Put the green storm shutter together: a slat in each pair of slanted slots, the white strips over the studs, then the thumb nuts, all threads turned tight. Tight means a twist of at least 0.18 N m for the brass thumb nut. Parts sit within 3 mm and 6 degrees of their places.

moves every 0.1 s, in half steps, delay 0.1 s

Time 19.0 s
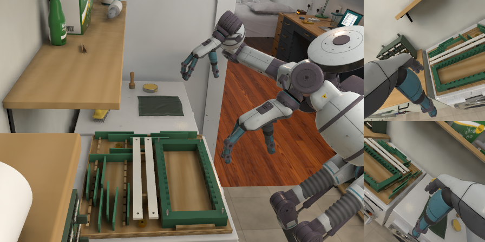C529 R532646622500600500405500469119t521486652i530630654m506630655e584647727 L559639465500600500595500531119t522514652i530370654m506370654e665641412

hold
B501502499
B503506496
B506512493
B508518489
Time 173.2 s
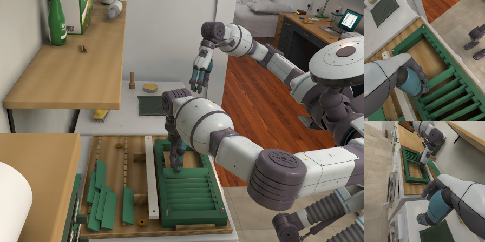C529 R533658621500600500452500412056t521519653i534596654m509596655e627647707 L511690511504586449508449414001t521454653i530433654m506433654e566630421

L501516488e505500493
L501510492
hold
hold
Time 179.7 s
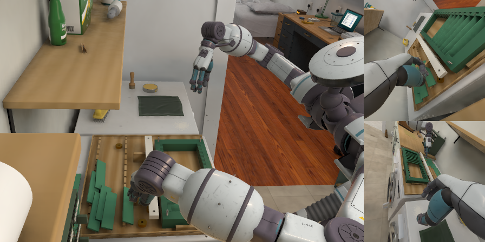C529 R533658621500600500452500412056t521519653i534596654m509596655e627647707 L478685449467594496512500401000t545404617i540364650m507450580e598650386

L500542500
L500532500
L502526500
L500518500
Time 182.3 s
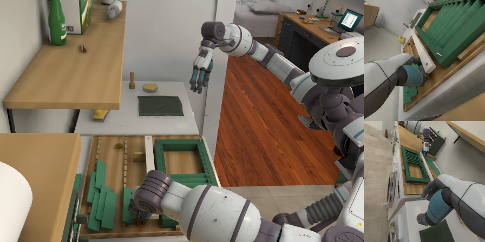C529 R533658621500600500452500412056t521519653i534596654m509596655e627647707 L478698449467594496512500401000t545404617i540364650m507450580e600655385

L500502500
hold
hold
L500502500
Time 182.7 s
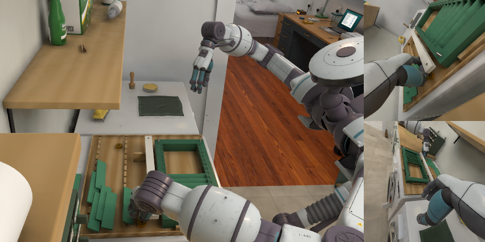C529 R533658621500600500452500412056t521519653i534596654m509596655e627647707 L478698449467594496512500401000t545404617i540364650m507450580e600655385

L498502500
L496502500
L492500499
L490500499
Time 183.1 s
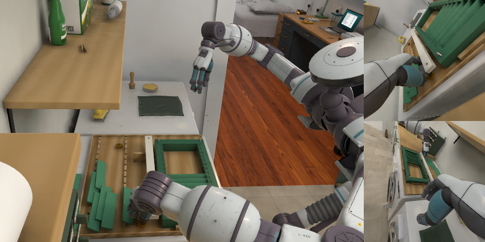C529 R533658621500600500452500412056t521519653i534596654m509596655e627647707 L478698449467594497512500401000t545404617i540363649m507450580e599655385

L490502499
L492502499
L492500499
L490500499i499501501
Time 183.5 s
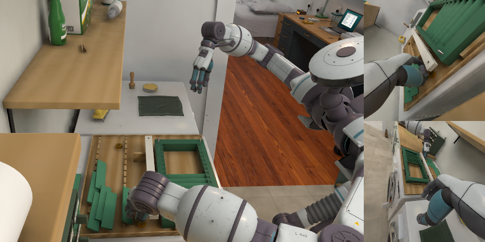C529 R533658621500600500452500412056t521519653i534596654m509596655e627647707 L476698448467594497511500401000t545404617i541363649m507450580e598655386

L490502499
L492502499
L492500499
L490500499
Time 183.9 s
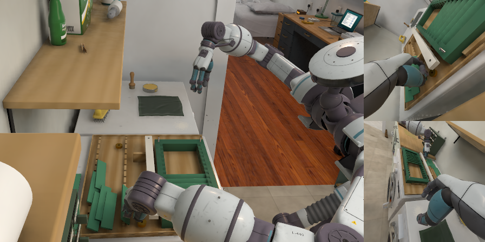C529 R533658621500600500452500412056t521519653i534596654m509596655e627647707 L474698448467594496512500401000t545404617i540363650m507450580e596655387

hold
hold
hold
Li500500499
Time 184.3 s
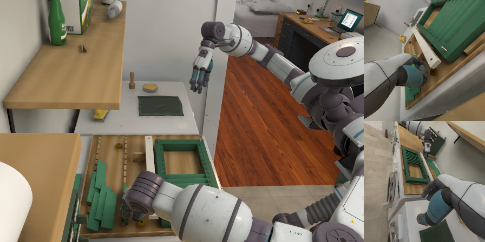C529 R533658621500600500452500412056t521519653i534596654m509596655e627647707 L473698448467594496512500401000t545404617i540364650m507450580e596655388

hold
hold
hold
Li500501501
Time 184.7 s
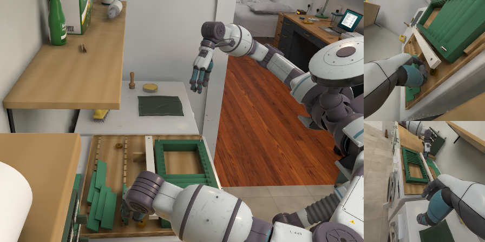C529 R533658621500600500452500412056t521519653i534596654m509596655e627647707 L473698448467594496512500401000t545404617i540363649m507450580e596655388

L498500500
L496500500
L496502500
L496502500
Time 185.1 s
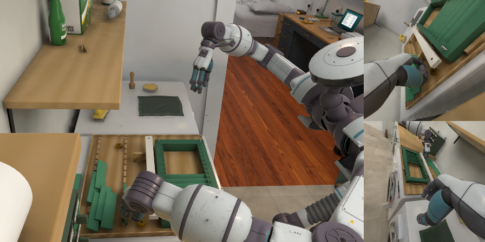C529 R533658621500600500452500412056t521519653i534596654m509596655e627647707 L473698448467594496512500401000t545404617i540364650m507450580e595655388

L496500500
hold
hold
hold
L506498501
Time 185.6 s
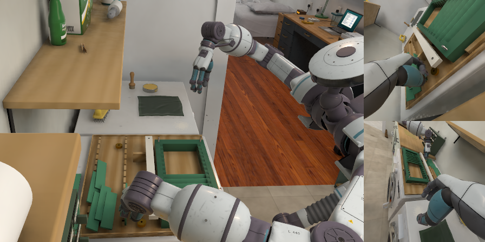C529 R533658621500600500452500412056t521519653i534596654m509596655e627647707 L472698448467594496512500401000t545404617i540364650m507450580e595655389

L512492501
L510474501
L504458500e498476500
L500450502500496500500
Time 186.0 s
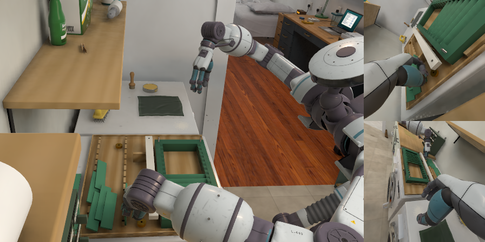C529 R533658621500600500452500412056t521519653i534596654m509596655e627647707 L474696448466594496512500401000t545404617i540364650m507450580e596655388

L498450502502492498500
L498452500504482497500
L498452500507472495500
L500452500509468493500
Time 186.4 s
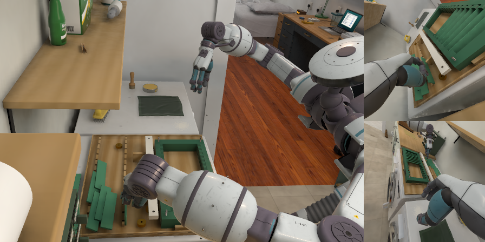C529 R533658621500600500452500412056t521519653i534596654m509596655e627647707 L474685448468595495519501402000t545404617i540364650m507450580e596649388

L498448500511466493500e511470493
L498448500511464493500e511466493
L498448500509464493500
L500450502509464493500
